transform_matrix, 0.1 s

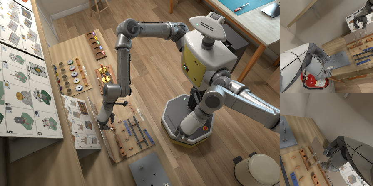R 731 100 1095, -1 0 -100, 86 51 -1, 26, tips 15 30 134, 25 71 135, 7 72 135, -11 43 71. L 426 364 1254, 0 0 -100, -96 -27 0, 35, tips 14 -25 134, 26 -77 136, 7 -77 135, -11 -43 71. Base. Camera 659 554 2061, -15 -50 -85, -90 42 -8
right matrix: -0.506 0.863 -0.014 0.731 0.863 0.506 -0.002 0.100 0.005 -0.013 -1.000 1.095; gripper: 0.026; thumb: 0.015 0.030 0.134; index: 0.025 0.071 0.135; middle: 0.007 0.072 0.135; ring: -0.011 0.043 0.071
left matrix: 0.265 -0.964 0.003 0.426 -0.964 -0.265 -0.004 0.364 0.004 -0.002 -1.000 1.254; gripper: 0.035; thumb: 0.014 -0.025 0.134; index: 0.026 -0.077 0.136; middle: 0.007 -0.077 0.135; ring: -0.011 -0.043 0.071
base: 0.000 0.000 0.000

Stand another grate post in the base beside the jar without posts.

right matrix: -0.497 0.868 -0.006 0.735 0.868 0.497 -0.004 0.104 0.000 -0.007 -1.000 1.064; index: 0.026 0.071 0.135
left matrix: 0.265 -0.964 0.003 0.426 -0.964 -0.265 -0.003 0.363 0.004 -0.002 -1.000 1.254; index: 0.026 -0.076 0.136
